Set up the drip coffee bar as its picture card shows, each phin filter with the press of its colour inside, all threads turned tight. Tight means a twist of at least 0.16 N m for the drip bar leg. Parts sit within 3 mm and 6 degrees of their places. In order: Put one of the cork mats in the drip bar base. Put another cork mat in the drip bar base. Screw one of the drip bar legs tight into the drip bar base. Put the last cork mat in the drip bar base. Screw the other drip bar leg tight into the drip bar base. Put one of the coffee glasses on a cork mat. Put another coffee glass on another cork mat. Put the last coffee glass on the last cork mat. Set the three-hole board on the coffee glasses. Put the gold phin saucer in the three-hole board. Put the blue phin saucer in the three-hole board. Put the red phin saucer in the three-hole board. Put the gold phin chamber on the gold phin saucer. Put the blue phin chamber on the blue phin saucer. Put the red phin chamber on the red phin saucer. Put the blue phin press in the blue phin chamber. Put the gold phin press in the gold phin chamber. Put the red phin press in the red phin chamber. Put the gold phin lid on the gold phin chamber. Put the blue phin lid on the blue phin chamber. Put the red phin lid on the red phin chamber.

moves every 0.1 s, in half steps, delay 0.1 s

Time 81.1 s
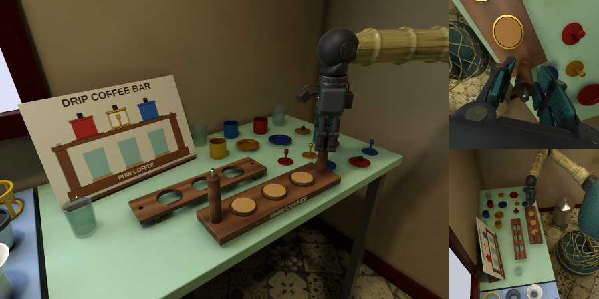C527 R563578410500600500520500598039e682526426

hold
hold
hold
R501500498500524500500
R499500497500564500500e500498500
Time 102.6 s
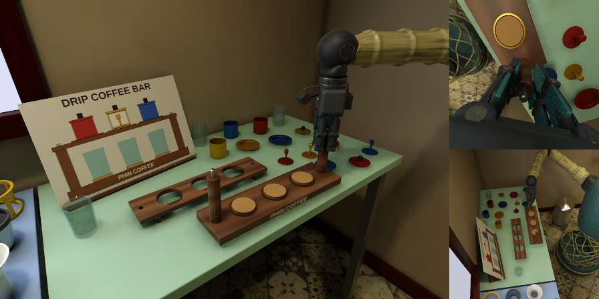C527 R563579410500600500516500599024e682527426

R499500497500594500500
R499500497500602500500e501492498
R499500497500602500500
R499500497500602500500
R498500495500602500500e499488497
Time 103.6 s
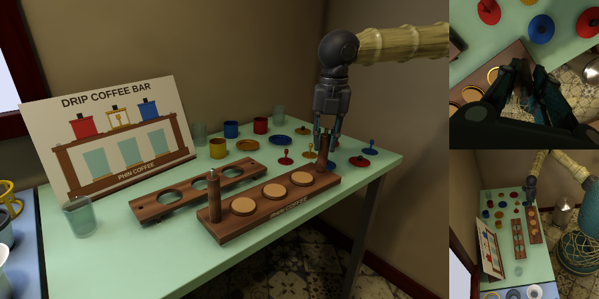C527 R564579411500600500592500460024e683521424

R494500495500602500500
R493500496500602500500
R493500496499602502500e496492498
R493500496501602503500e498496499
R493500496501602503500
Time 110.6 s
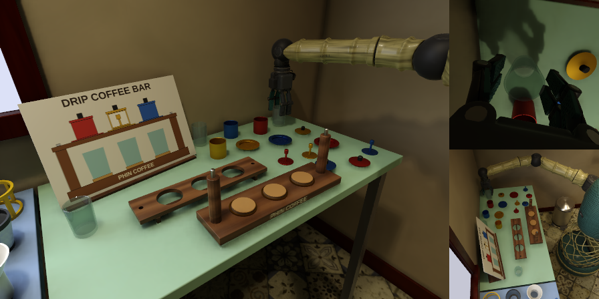C527 R555591518499600500541501409069e641531434

hold
hold
hold
hold
hold
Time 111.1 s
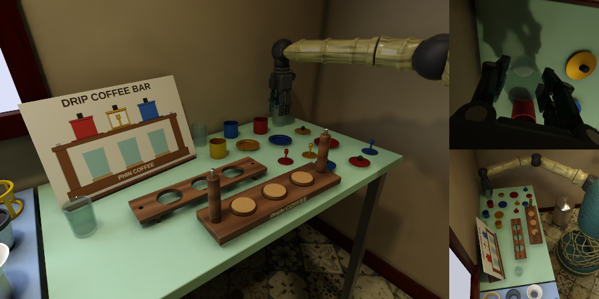C527 R555591518500600500541500409054e641531434

R499476497500498500500
R497452492500496500500
R491430469500492500500
R485424444501490498500
R481434421501486498500
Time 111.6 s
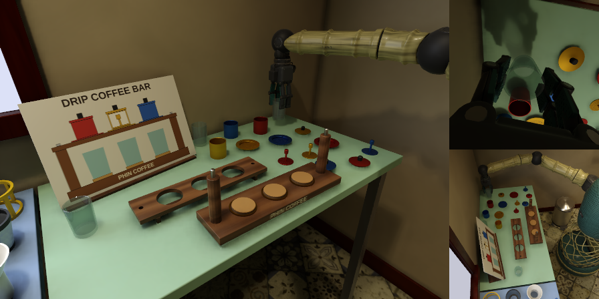C527 R554581514500600500545500410054e642527433

R475448410498482499500
R474460403497480501500
R473466400497480501500
R474472398498480499500e525488494
R473474397498478499500e520494496
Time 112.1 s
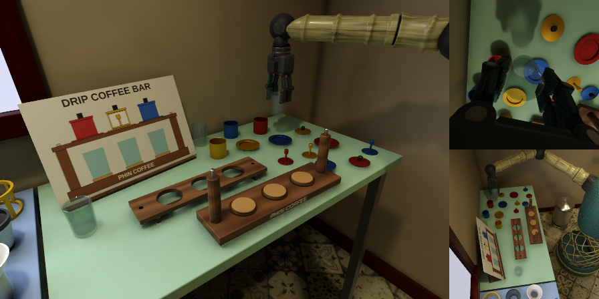C527 R547569489500600501559501419054e652519431

R473476397498476499500e516488495
R473476395498476499500e509486495
R473476395498476499500
R474478398497476501500
R477478397497474501500
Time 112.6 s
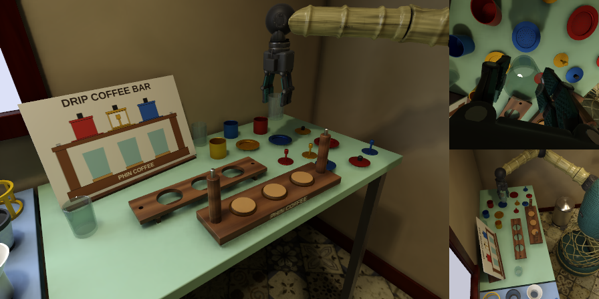C527 R541564464500600501574501432054e655516430

R481480395498474499500
R486484393498476499500
R490486393498476499500
R499492393498476499500
R508498393498478499500e510498498
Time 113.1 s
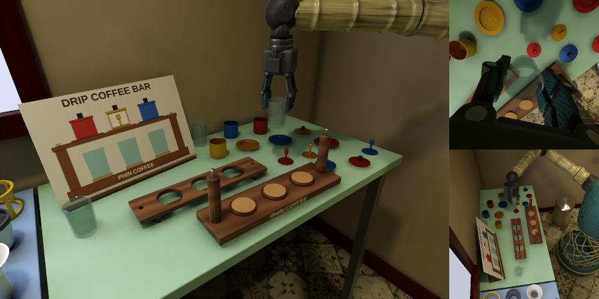C527 R536559433500600501588500453054e656511428

R522508397497480501500e521506499
R534516403497480501500e528508498
R542530407498482499500e532510498
R542542416498484499500e531516500
R531556437498488499500
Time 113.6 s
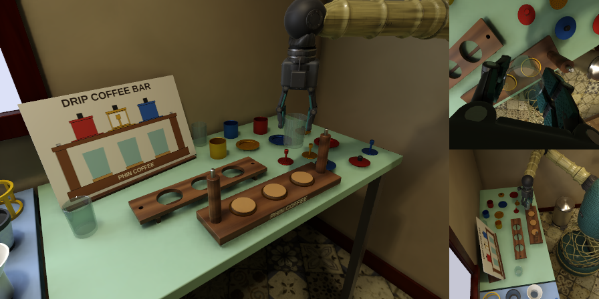C527 R544564407500600501595501470054e661512428

R519562462498492499500
R509554482498494499500
R503534495
R501516498
hold
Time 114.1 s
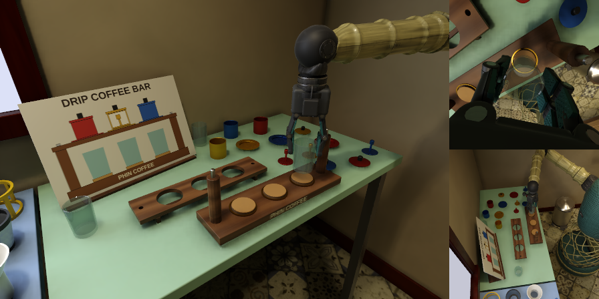C527 R548576400500600500597500476054e664517428

hold
hold
R500512500
R501524503
R501526503
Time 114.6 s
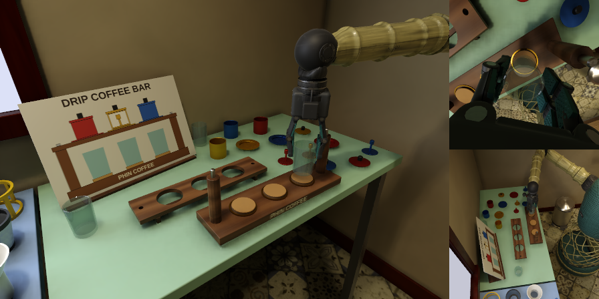C527 R548578400500600500597500476054e664517429

R502520501500500500511
R501512498
hold
hold
hold
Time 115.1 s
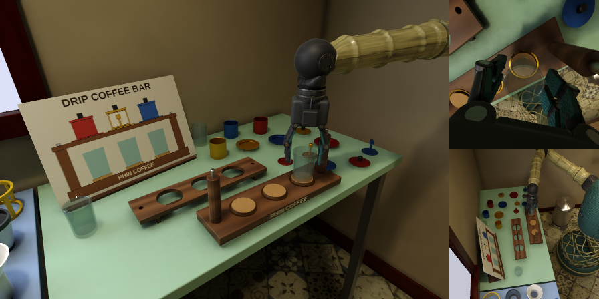C527 R548582400500600500597500476066e665519429

hold
R498474499
R496446503e502484496
R488424512502496501500e492474494
R473418527504488500503e476468495
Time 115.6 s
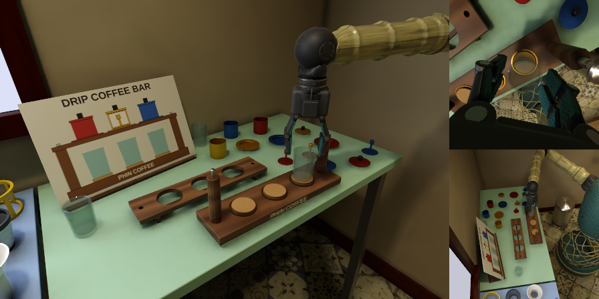C527 R548575401500600500597500476066e665517429

R450428547505484498503
R434446566505480498500
R425464575507476499500
R422476577509474500500
R421486579512474499500e427498504
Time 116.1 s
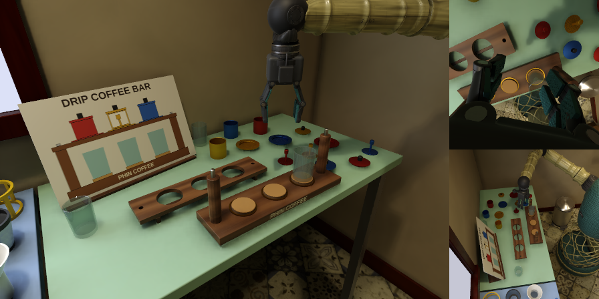C527 R533559417500600505600500494069e653510428

R420492581512472499504e429502503
R419498583513470502500e432506502
R420502581512470504500
R418510580512470504500
R420516581513470504503
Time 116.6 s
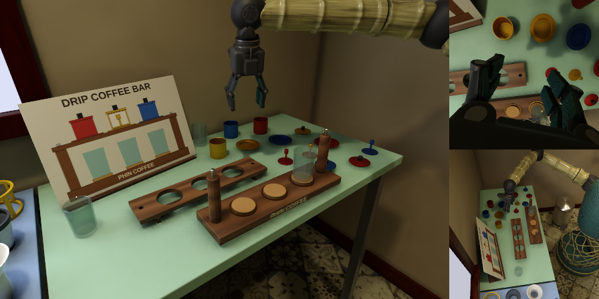C527 R511557439497599513598500520073e634511429

R420522581513470506500
R421526579511470505500
R421530579511472505500
R422534577511474505500e437536496
R422536577510476507500
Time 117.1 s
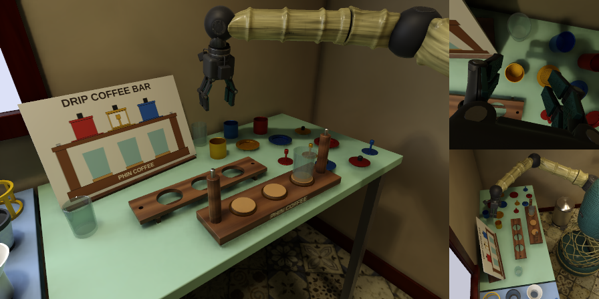C527 R490563460490597520589500546076e616515428

R424538576508478506500
R433542567508482506500
R448546552507486504500
R472544531505492503500
R488536510
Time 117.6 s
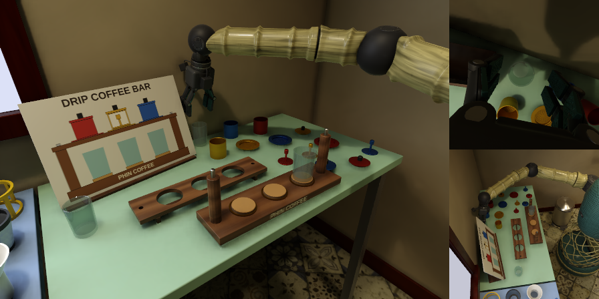C527 R473574477483596522580500560076e597525425

R499520502
hold
hold
hold
R500520500500500500494
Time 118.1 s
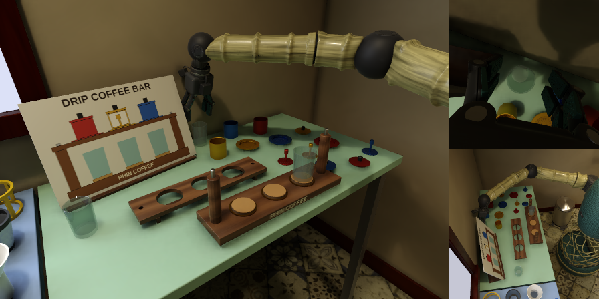C527 R473578478482596523580500561076e596527425

R499540502
R497546501
R498538499
R501530498
R500526500
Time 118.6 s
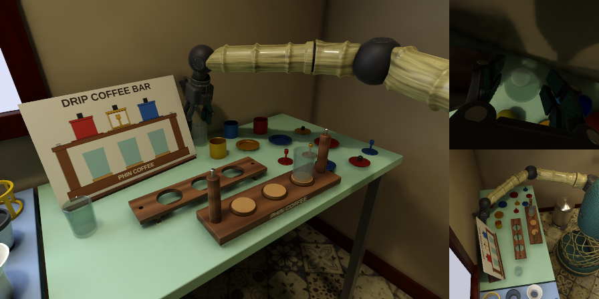C527 R472587478482596523580500561070e596531426

R500516500
hold
hold
R500498500500500500480
hold
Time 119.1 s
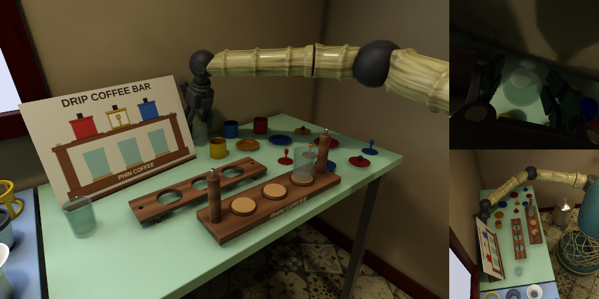C527 R472590478482596523579500561069e596533426

hold
hold
hold
hold
R504476497
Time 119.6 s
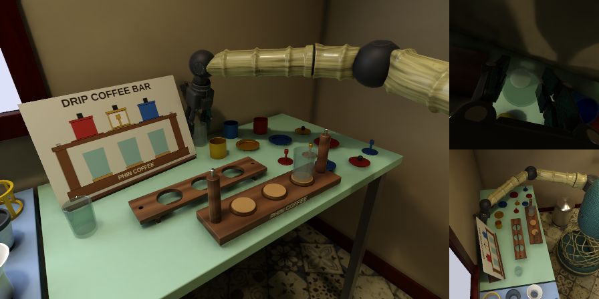C527 R472590478482596523579500561055e596533426

R512450495
R535430484500498500500
R560426469
R579430463500496500500e593466519
R579438457
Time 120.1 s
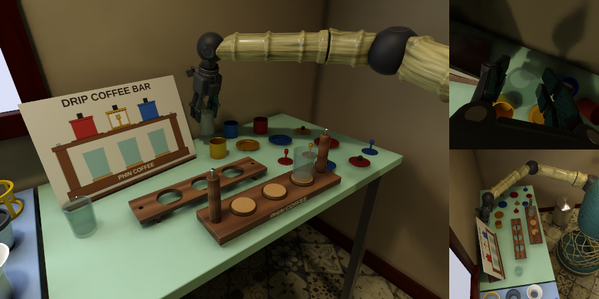C527 R482575474482595524579500562055e605525428

R577450444498496499500
R575458430498496499500
R569470418498496499500
R562480410498494499500e570488503
R552492403e557494501
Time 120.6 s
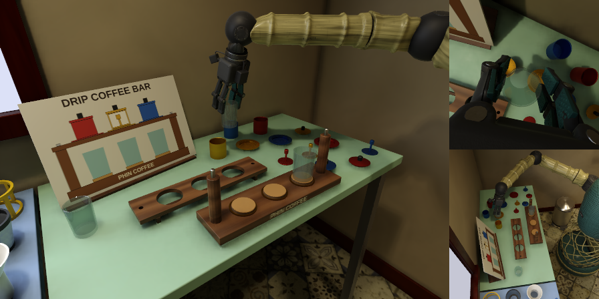C527 R502564456480595523576500565055e630518431

R545498400498496499500e549494500
R541502395498494499500e538494499
R537506393498494499500e532494498
R535510392498494499500e523494498
R536510395e517494497
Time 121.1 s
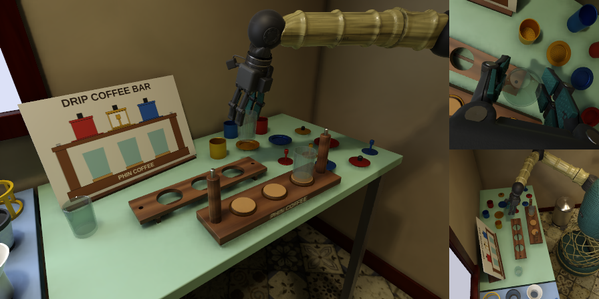C527 R513565429479595522573500568055e643516431

R534508394499496497500e514492498
R535510392499494497500
R534510394
R535512397498496499500
R528522411e497500501
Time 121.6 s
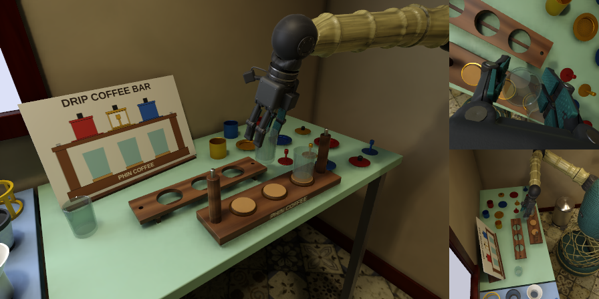C527 R523568400479595522571499571055e647513430

R522532433
R511536463
R503528486
R499516497
hold
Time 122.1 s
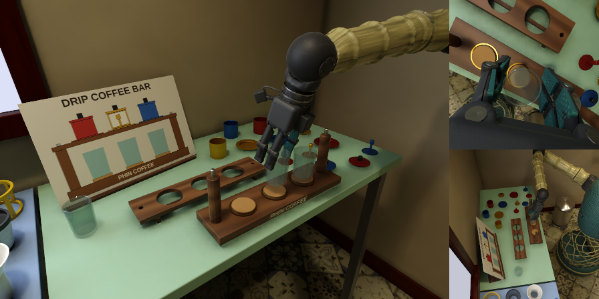C527 R526575389479595521570500572055e646514430

R500500500
hold
R498502499
R496510498
R496520500
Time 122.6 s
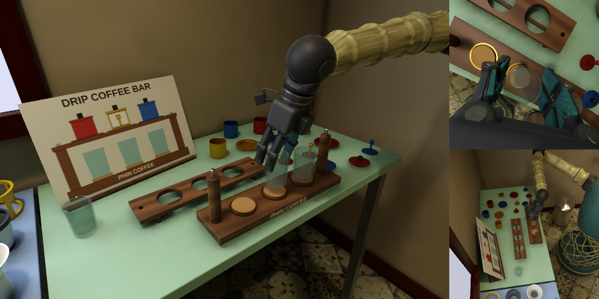C527 R526576389479595521570500572055e646515430

R496524500
R498522499500500500511
R501512498
hold
hold
